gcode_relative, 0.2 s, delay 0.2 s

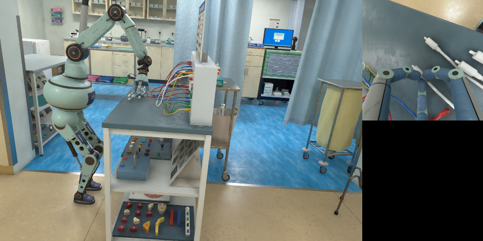R 418 -155 881, -3 -57 -82, 5 82 -57, 6, tips 0 -13 130, 9 4 133, -10 4 133. Base. Camera 668 -1878 1336, 2 94 -33, 100 1 7

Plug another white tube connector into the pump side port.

G91 G1 X4.1 Y2.6 Z9.5 A0.0 B0.0 C0.0 S0.0
M100 (index) -2.1 -1.1 -1.7
M100 (middle) 2.0 -1.1 -0.9
